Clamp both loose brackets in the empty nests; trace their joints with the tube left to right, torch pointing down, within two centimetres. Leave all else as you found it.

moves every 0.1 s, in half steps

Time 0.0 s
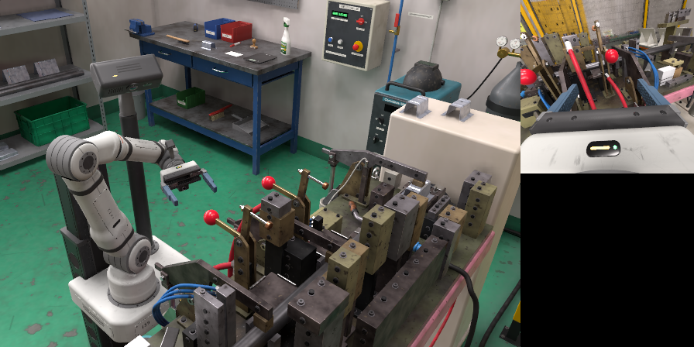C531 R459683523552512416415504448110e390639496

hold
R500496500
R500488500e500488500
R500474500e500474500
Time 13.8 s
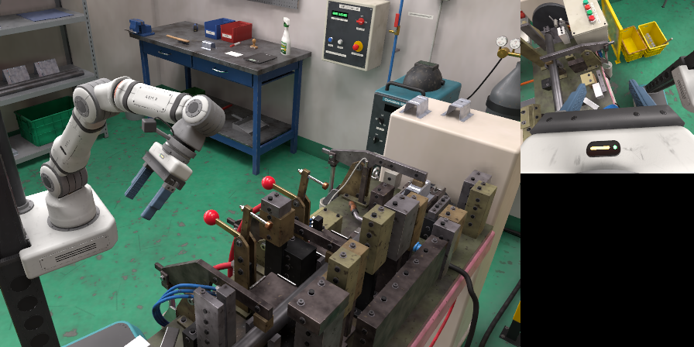C531 R440640447441570460443500582080e402613526

B534501511
B536501511
B538501511
B540501510
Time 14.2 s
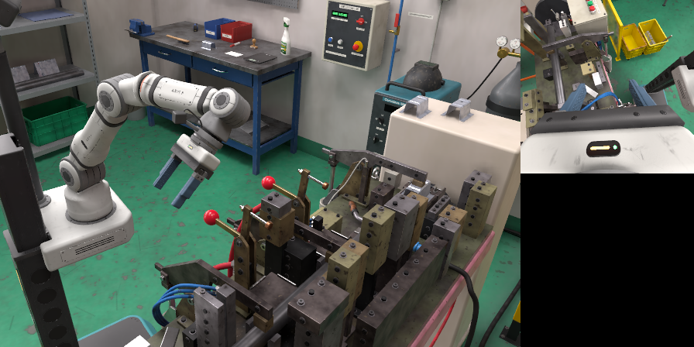C531 R454640457442570459442500581080e414613536

B542501510
B544501510
B545501510
B546502510
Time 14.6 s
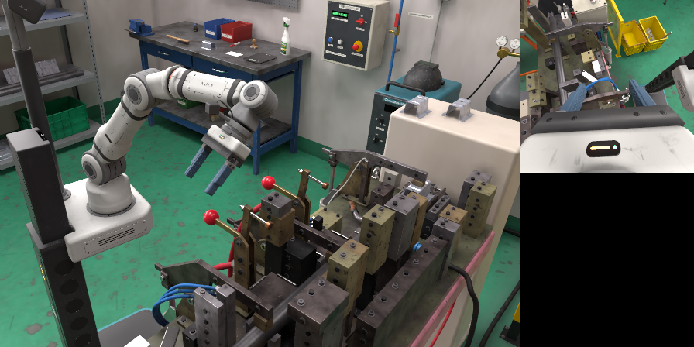C531 R470640470443570458441500581080e429613548

B548502509
B550502508
B551502507
B552502507
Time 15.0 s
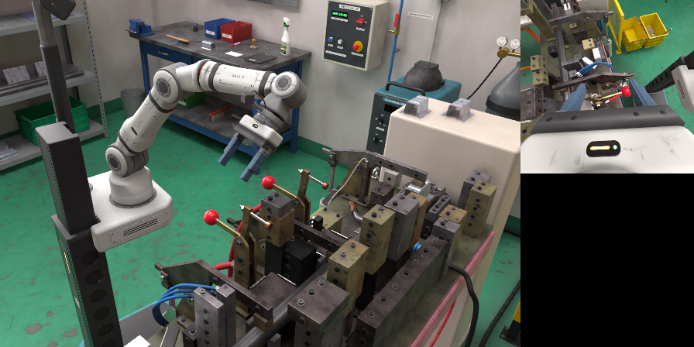C531 R489640485443570457439500579080e446613562

B553502506
B555501505
B556501504
B556501505
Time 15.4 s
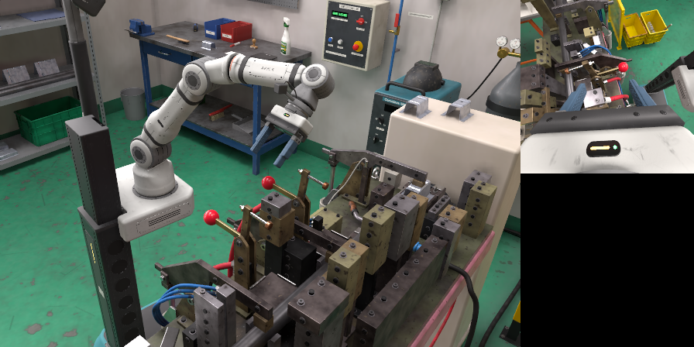C531 R508640501444570456437500578080e464613577

B557501506
B558501505
B559501505
B559501505
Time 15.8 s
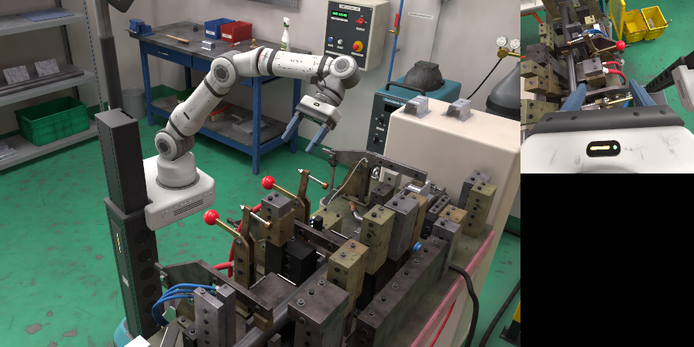C531 R529640519445570455436500577080e483613594

B560501505
B560501506
B561501506
B561501506
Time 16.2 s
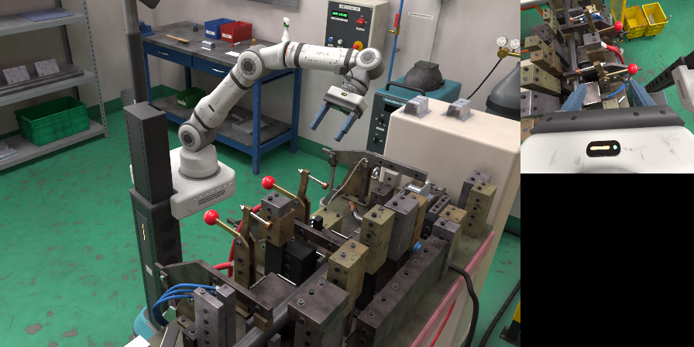C531 R550640537446570454435500576080e503613612

B561501506
B561501506
B561501505
B561501505
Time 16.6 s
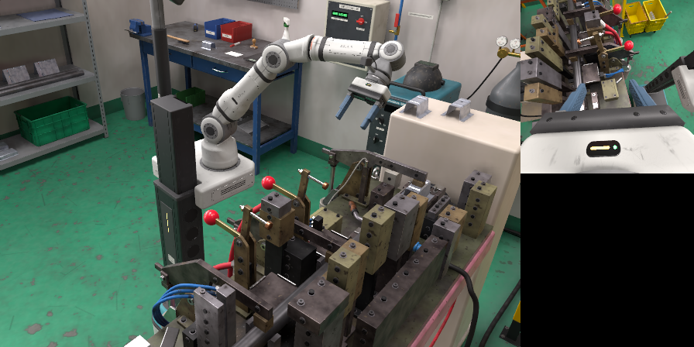C531 R571640557447570453433500574080e522613630

B561501505
B560501505
B560501505
B559501505
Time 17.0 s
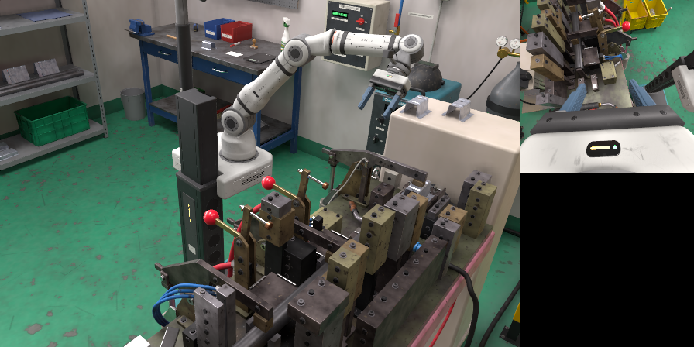C531 R591640576448570452432500573080e541613649

B559501506
B558501506
B558501505
B557501505
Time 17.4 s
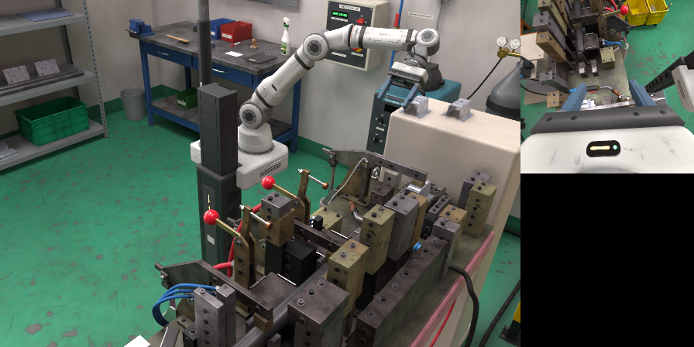C531 R610640595449570451430500572080e559613667

B556501505
B554501504
B553501504
B552501503
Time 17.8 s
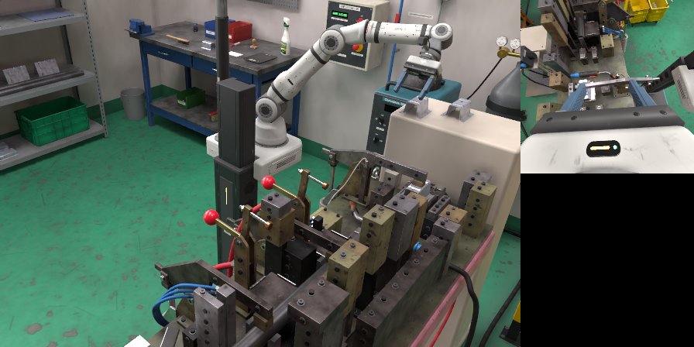C531 R628640614450570450429500570080e575613684

B551501503
B550501502
B548501502
B547500501
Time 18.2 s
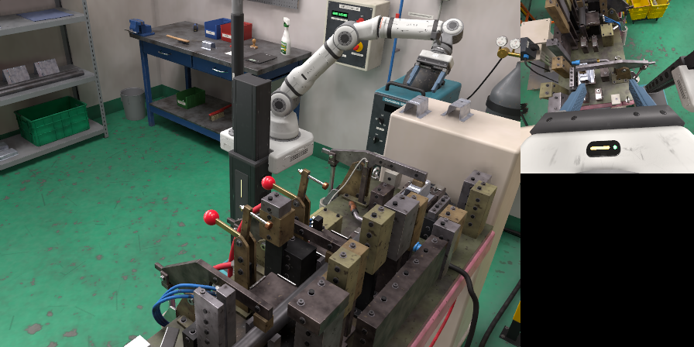C531 R644640631451570449428500569080e590613701

B545500501
B544501502
B542501503
B540500501
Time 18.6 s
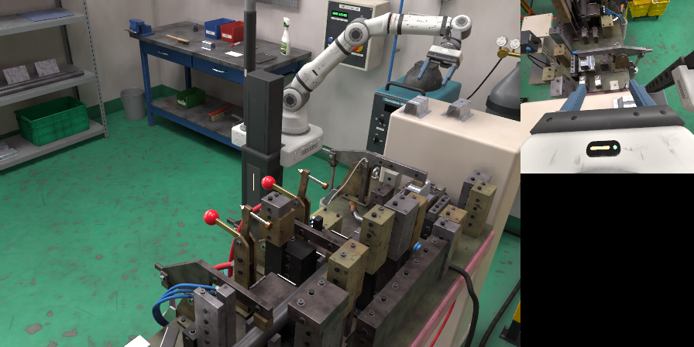C531 R658640646451570448427500568080e603613715

B538500501
B537500501
B535501501
B532500501
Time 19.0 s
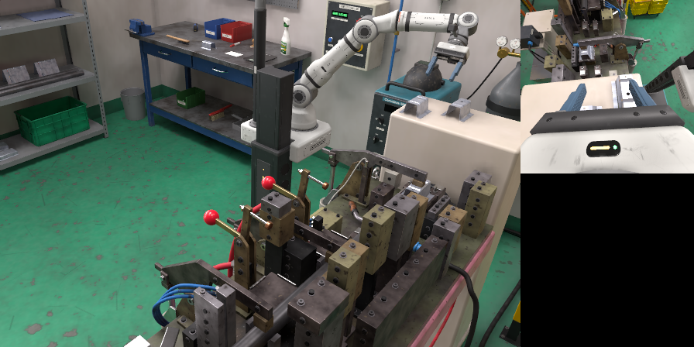C531 R669640659452570448426500567080e613613727

B530500500
B529500500
B527500501
B524500501
